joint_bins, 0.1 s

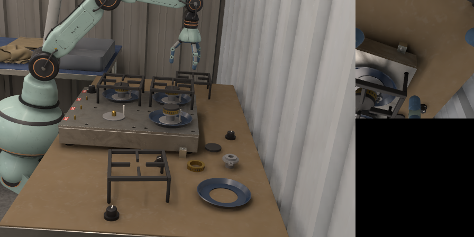R joints -12 25 62 -3 82 20, 547 114 196, 0 0 -100, 99 -13 0, 125, tips 0 -71 147, 61 35 146, -61 35 147. Torso joints 181. Base. Camera 498 -1700 659, 1 93 -37, 100 2 7

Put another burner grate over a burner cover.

119 137 116 127 131 134 224 128 128 128 128 128 128 128 128 128 128 128 128 128
